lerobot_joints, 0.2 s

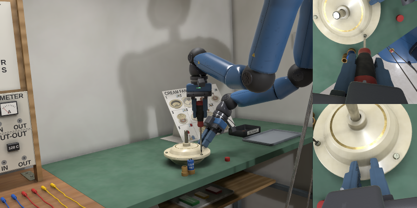R joints 4 3 73 43 -62 -80, 508 -110 64, 34 58 -74, 86 -51 0, 20. L joints -30 16 93 0 -109 -40, 469 -8 210, 1 0 -100, -94 -34 -1, 30. Torso joints 838. Base. Camera -80 1169 438, 53 -84 -14, -85 -53 -6
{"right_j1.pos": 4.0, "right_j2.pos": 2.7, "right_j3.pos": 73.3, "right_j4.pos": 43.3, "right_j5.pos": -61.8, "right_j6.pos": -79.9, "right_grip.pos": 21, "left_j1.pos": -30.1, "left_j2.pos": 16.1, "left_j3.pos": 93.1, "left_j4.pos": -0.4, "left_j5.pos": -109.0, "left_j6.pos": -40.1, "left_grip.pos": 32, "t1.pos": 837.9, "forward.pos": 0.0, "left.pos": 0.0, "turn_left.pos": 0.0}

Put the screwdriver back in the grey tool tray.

{"right_j1.pos": 3.9, "right_j2.pos": 2.8, "right_j3.pos": 72.7, "right_j4.pos": 43.1, "right_j5.pos": -61.4, "right_j6.pos": -80.1, "right_grip.pos": 21, "left_j1.pos": -29.8, "left_j2.pos": 16.4, "left_j3.pos": 93.7, "left_j4.pos": 0.3, "left_j5.pos": -109.9, "left_j6.pos": -42.9, "left_grip.pos": 0, "t1.pos": 837.8, "forward.pos": 0.1, "left.pos": 0.0, "turn_left.pos": 0.0}
